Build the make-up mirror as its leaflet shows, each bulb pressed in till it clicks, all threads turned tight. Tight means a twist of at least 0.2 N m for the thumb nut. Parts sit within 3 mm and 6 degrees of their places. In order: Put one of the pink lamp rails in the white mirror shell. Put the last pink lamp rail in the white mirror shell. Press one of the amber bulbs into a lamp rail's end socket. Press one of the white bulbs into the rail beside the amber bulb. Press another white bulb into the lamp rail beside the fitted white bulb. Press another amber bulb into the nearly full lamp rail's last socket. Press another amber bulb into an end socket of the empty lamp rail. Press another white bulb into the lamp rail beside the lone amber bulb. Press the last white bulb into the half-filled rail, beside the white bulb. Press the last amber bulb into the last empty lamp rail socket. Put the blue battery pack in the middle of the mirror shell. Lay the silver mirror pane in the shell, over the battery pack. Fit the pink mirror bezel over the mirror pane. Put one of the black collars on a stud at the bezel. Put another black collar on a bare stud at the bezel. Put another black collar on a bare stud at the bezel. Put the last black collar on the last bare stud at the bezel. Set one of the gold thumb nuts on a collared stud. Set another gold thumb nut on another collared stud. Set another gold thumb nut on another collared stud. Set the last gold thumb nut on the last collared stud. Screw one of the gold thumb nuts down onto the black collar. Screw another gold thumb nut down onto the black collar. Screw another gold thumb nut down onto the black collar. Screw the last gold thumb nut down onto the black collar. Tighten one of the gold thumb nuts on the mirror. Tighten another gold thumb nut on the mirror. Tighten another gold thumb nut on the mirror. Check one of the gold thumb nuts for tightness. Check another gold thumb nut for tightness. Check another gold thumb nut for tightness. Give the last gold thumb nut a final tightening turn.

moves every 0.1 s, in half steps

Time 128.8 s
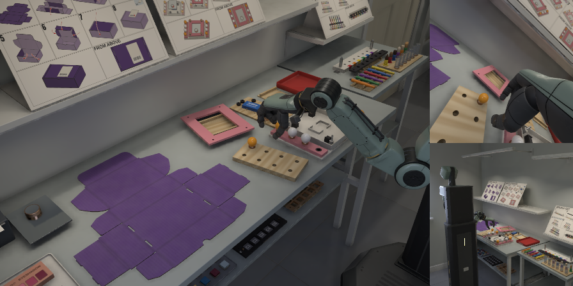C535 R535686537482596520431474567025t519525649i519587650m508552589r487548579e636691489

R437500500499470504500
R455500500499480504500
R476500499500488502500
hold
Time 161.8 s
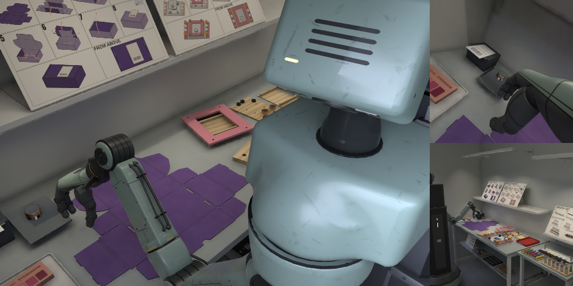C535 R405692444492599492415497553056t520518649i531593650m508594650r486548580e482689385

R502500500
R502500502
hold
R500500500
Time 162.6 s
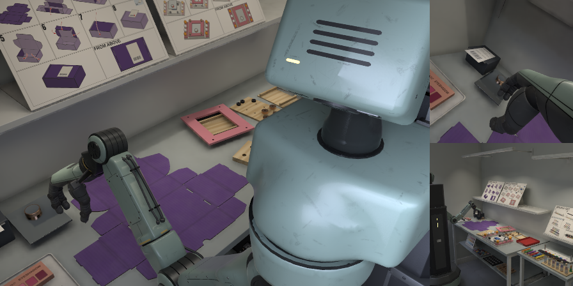C535 R400688447493599493413497549056t520518649i531593650m508594650r486548580e478685387

R411498530509478498500
R404500534511476498500
R408500533511476498500
R417502529510476500500
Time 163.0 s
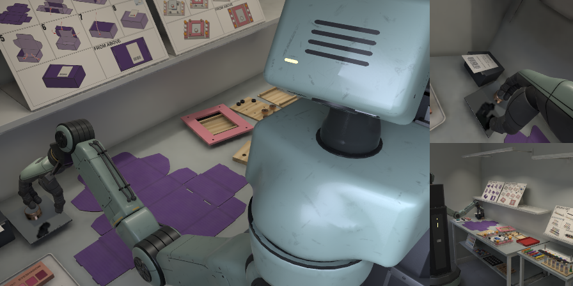C535 R380689454497600498405498532056t520518649i531593650m508594650r486548580e467672394

R432506524508482500500
R452514517506492501500
R474514509
R489508504
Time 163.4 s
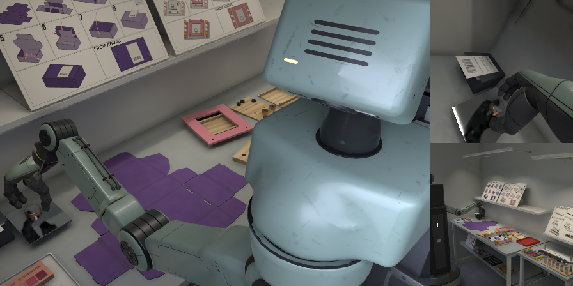C535 R371691457498600500403498526056t520518649i531593650m508594650r486548580e461662396

hold
hold
hold
hold
hold
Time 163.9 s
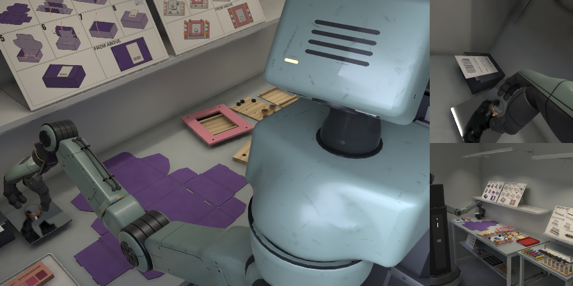C535 R370691457497600501403497526056t520518649i531593650m508594650r486548580e461663396

hold
R495506505
R490514510
R488522512
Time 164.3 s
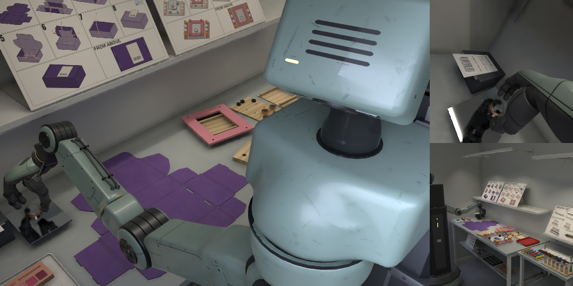C535 R369694458497600501403497526056t520518649i531593650m508594650r486548580e460661397

R488526512
R493524507
R498518502
R500510500
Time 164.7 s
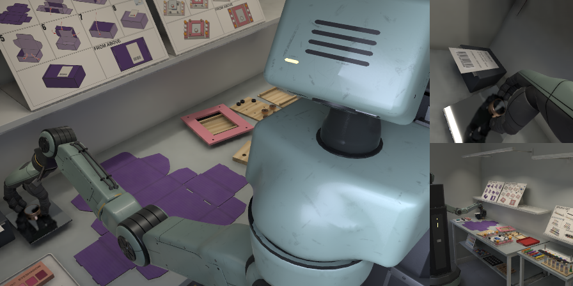C535 R367698460497600501403497526057t520518649i531593650m508594650r486548580e460660397

Rt500501500
hold
hold
R498506500499500496500t500504500i500496500m500496500
R498506500497500493500i500498500m500498500
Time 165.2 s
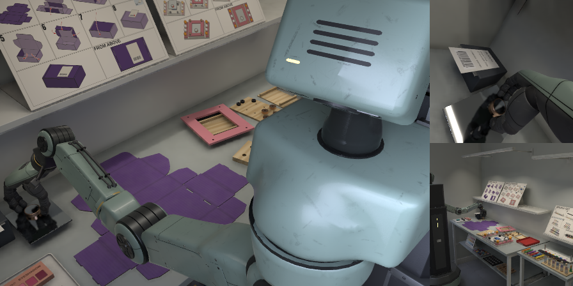C535 R367698460499600500403499526054t520519649i531591650m508592650r486548580e459658397

Rt501514498i499493499m500493498r500500497
Rt501522496i499489498m500490497r500500496
Rm500491498
Rt499492502i501503501m501503502r500500503
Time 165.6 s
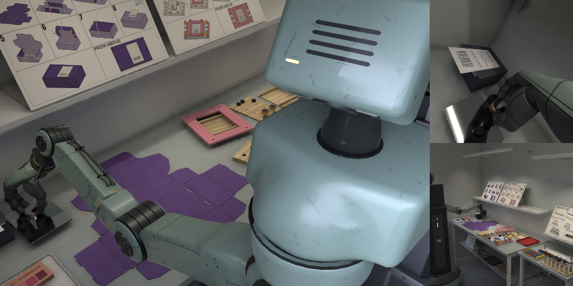C535 R367698460500600500403500526035t520531647i530585649m508586649r487548576e458657398

Rt500497501i500501500m500501501r500500503
Rt501509498i500495499m500495499r500501500
Rt502522495i499487498m500488497r500500496
Rt502524493i499487497m500487496
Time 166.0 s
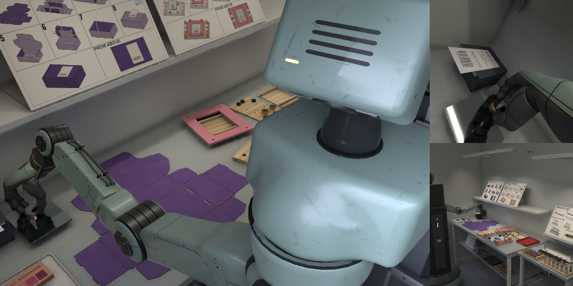C535 R367698460500600500403500526034t520532648i531584649m508585649r487549576e458657398

Rt502524493i499487497r500500497
R502492500t502524493i498486497m499487496r500500497
R506482499r500500497
R522474492500508500500i498487497r500501497
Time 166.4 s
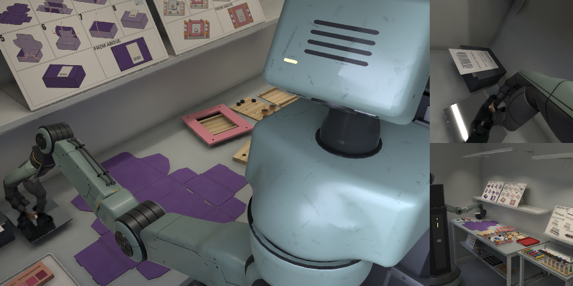C535 R368696459500600500404500527033t520531648i530583649m508584649r487549572e458657398

R542474484500514500500r500501497
R560474483500518500500
R572474485500522500500r500501497
R571478491500524498500
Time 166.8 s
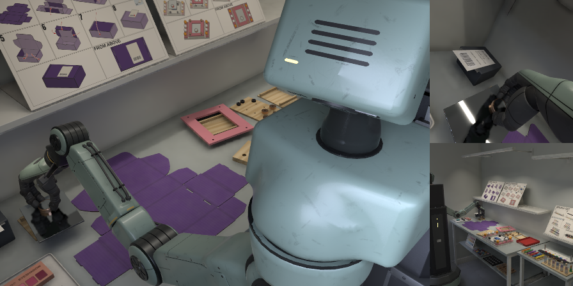C535 R382691456499600500409499541033t520531648i530583649m508584649r486550569e465670393

R555484498498528498500
R540488506498534498500r500502499
R531492508498536498500
R529492510498536498500
